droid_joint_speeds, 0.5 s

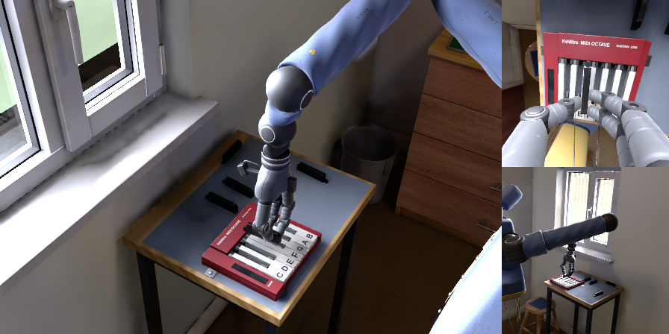R joints 110 22 -112 120 -62 13 -97, 595 26 88, -8 10 -99, 24 -96 -12, 7, tips 0 -16 176, 15 13 178, -15 13 178. Torso joints 594. Base. Camera -26 773 1098, 52 -56 -65, -72 -69 2

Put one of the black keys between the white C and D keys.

[-0.06, -0.13, 0.02, -0.06, 0.05, -0.02, 0.11, 1.00, 0.000, 0.000, 0.000, 0.000, 0.000, 0.000, 0.000, 0.000, 0.000, 0.002, 0.000, 0.000, 0.000]
